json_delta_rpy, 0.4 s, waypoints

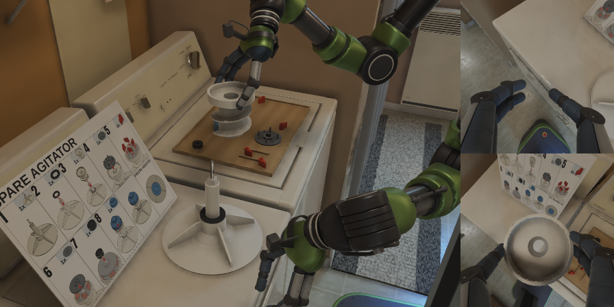R 563 168 335, 39 30 -87, 57 -82 -3, 96, tips 0 -56 146, 12 57 147, -12 57 147. L 400 520 137, 39 31 -87, 62 -79 0, 36, tips 0 27 146, 12 -26 147, -12 -26 147. Base. Camera 341 1038 776, 21 -80 -56, -97 -26 1

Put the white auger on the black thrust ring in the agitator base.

{"right": {"position": {"x": 9.5, "y": 102.5, "z": 8.6}, "rotation": {"roll": -0.9, "pitch": -1.7, "yaw": 8.4}, "grip": 0.65, "thumb": {"thumb_x": 0.0, "thumb_y": 17.5, "thumb_z": 0.9}, "index": {"index_x": 0.0, "index_y": -13.7, "index_z": 1.0}, "middle": {"middle_x": 0.0, "middle_y": -16.7, "middle_z": 1.0}}, "left": {"position": {"x": 0.0, "y": -0.2, "z": 0.1}, "grip": 0.29, "thumb": {"thumb_x": 0.0, "thumb_y": 0.7, "thumb_z": 0.1}, "index": {"index_x": 0.0, "index_y": 0.4, "index_z": -0.5}, "middle": {"middle_x": 0.0, "middle_y": 0.4, "middle_z": -0.5}}, "base": {"forward": 0.1, "left": 0.1, "turn_left": 0.0}}
